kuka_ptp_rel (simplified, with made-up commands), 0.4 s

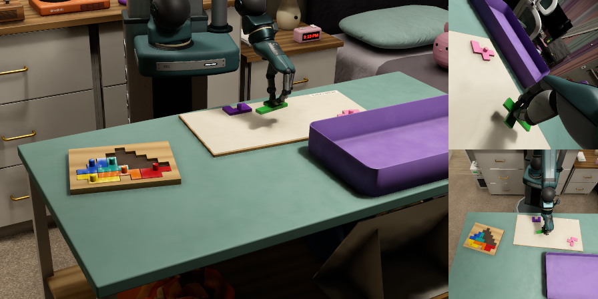R joints -20 17 112 14 -13, 572 189 78, 6 -12 -99, 87 49 -1, 4, tips 16 37 124, 23 55 125, 6 57 125. Torso joints 485. Camera 2045 -248 712, -87 18 -45, 20 98 1

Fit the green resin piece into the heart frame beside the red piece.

PTP_REL {A1 11.89, A2 4.93, A3 -7.36, A4 2.47, A5 -0.93}
GRIP(0.0)
